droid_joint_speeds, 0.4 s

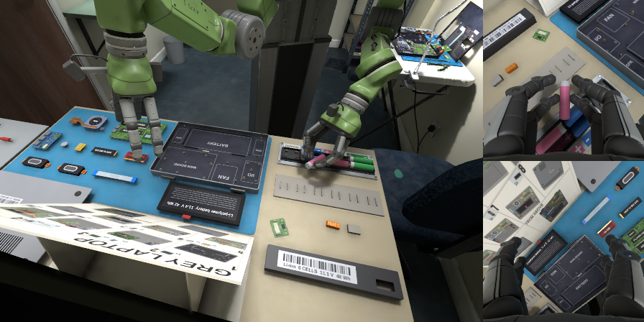R joints 52 -24 67 84 122 145 -129, 333 -518 1027, 17 -21 -96, -94 -34 -9, 126, tips 18 -74 147, 18 74 147, -18 74 147, -18 -74 147. L joints -37 -38 50 85 38 -72 72, 376 -108 885, 30 -57 -77, -93 -36 -10, 23, tips 18 20 147, 18 -20 146, -18 -12 148, -18 18 148. Torso joints 779. Base. Camera 709 -392 1337, -63 15 -76, 23 97 1

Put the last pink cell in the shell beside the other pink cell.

[0.00, 0.00, 0.00, 0.00, 0.00, 0.00, 0.00, 0.00, 0.000, 0.000, 0.000, 0.000, 0.000, 0.000, 0.000, 0.000, 0.000, 0.000, 0.000, 0.000, 0.68, 0.02, 0.04, -0.06, 1.06, -0.99, -1.35, 0.81, 0.000, 0.000, 0.000, 0.000, 0.000, 0.000, 0.000, 0.000, 0.000, 0.000, 0.000, 0.000, 0.000, 0.000, 0.000, 0.000]
